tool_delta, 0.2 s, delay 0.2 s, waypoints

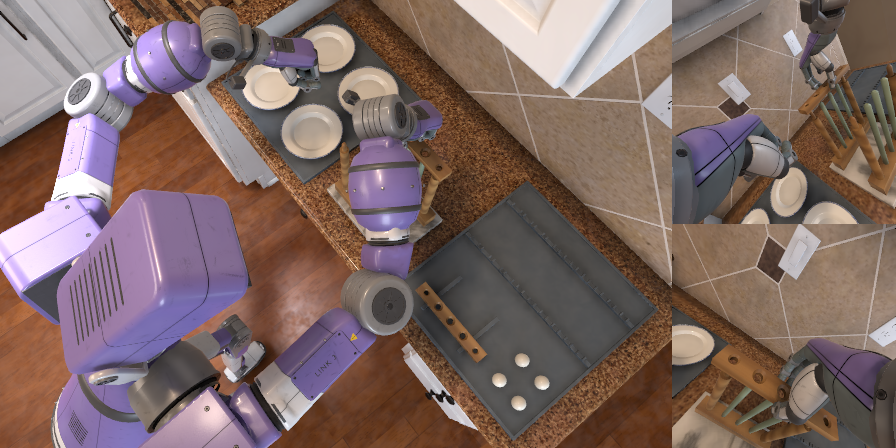R 115 828 472, 0 100 0, 80 0 60, 26, tips 14 26 124, 24 66 125, 6 66 125, -10 43 56. L -94 815 598, 19 98 4, -96 19 -21, 0, tips 35 -65 102, 21 -42 63, 6 -40 64, -10 -38 59. Base. Camera 1118, -5 94 33, 100 5 0

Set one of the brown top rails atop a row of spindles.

R500500520500498500486t500512497i499495499m500494498r500500500 L500501499500500499500t500499501i500500500m500500500r500500501 B500500500
